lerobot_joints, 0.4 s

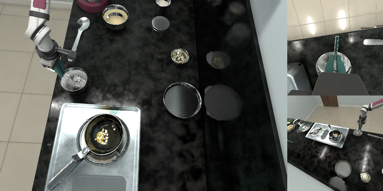R joints 7 49 74 -18 67 78, 496 -56 99, 1 1 -100, -97 24 -1, 6. Camera 889 220 862, -38 7 -92, -3 100 9
{"j1.pos": 6.6, "j2.pos": 48.6, "j3.pos": 73.6, "j4.pos": -17.9, "j5.pos": 67.4, "j6.pos": 78.4, "grip.pos": 7}

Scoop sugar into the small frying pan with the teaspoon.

{"j1.pos": 13.6, "j2.pos": 46.4, "j3.pos": 79.4, "j4.pos": 0.3, "j5.pos": 63.2, "j6.pos": 69.4, "grip.pos": 0}
